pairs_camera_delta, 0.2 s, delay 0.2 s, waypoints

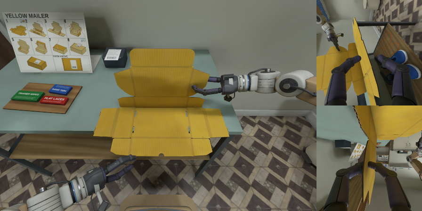R 142 -74 553, -94 2 33, -21 73 -65, 0, tips 0 -11 144, 0 2 142. L -95 201 493, 77 -20 61, -28 75 59, 40, tips 0 29 146, 0 -28 147. Base. Head 0 50. Camera 516, 0 -64 -77

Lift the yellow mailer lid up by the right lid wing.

R: position x=-2 y=-12 z=+14 rotation rx=-8.3 ry=+1.8 rz=+4.4 thumb thumb_x=+0 thumb_y=+8 thumb_z=-3 index index_x=+0 index_y=-11 index_z=-5 | L: position x=+0 y=+1 z=-1 grip=+1 thumb thumb_x=+0 thumb_y=+1 thumb_z=+0 index index_x=+0 index_y=+0 index_z=+0 | base forward=+0 left=+0 turn_left=+0.0 | head pan=-0.7 tilt=+0.0
